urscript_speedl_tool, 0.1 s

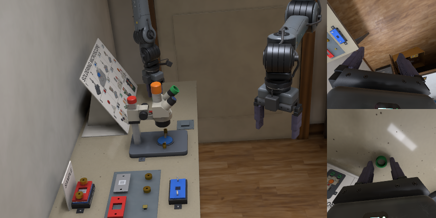R -135 1000 1878, 0 100 0, 68 0 -74, 47. L 241 714 1094, 0 100 0, 80 0 -60, 94. Base. Camera 1027, -5 49 87, 100 10 0

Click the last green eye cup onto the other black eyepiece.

speedl(in_tool([0.000, -0.002, 0.038, 0.00, 0.00, 0.00]), a=5) # right
rq_move(128) # right
speedl(in_tool([0.000, 0.000, 0.000, 0.00, 0.00, 0.00]), a=5) # left
rq_move(0) # left
set_base([0.000, 0.000, 0.00])
